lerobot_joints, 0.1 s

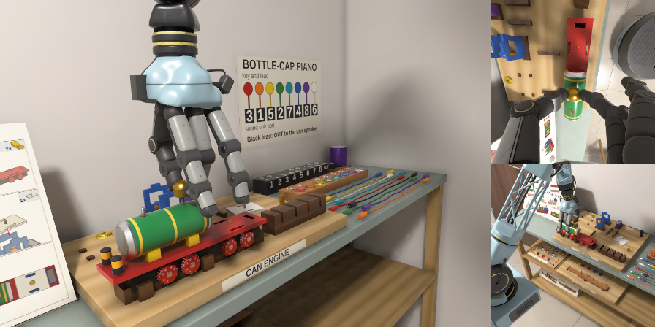R joints 9 41 36 110 -42 38 -134, 674 201 170, 9 0 -100, -99 -12 -8, 18, tips 0 -22 175, 30 95 176, 0 19 177, -30 102 174. Torso joints 596. Camera 229 402 280, 80 -57 -19, -59 -81 -6
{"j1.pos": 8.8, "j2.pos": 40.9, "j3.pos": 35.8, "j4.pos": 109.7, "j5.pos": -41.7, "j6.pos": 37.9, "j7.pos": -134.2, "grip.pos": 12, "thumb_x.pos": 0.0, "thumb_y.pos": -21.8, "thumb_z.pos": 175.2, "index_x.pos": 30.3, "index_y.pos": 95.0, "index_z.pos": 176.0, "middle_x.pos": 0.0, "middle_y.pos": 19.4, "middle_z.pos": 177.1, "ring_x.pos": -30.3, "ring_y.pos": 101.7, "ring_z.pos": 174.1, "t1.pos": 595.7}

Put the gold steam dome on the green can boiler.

{"j1.pos": 8.6, "j2.pos": 41.0, "j3.pos": 35.7, "j4.pos": 109.8, "j5.pos": -41.8, "j6.pos": 37.7, "j7.pos": -134.0, "grip.pos": 2, "thumb_x.pos": 0.0, "thumb_y.pos": 3.0, "thumb_z.pos": 163.3, "index_x.pos": 30.3, "index_y.pos": 94.8, "index_z.pos": 176.1, "middle_x.pos": 0.0, "middle_y.pos": -18.5, "middle_z.pos": 158.1, "ring_x.pos": -30.3, "ring_y.pos": 108.4, "ring_z.pos": 169.7, "t1.pos": 595.7}
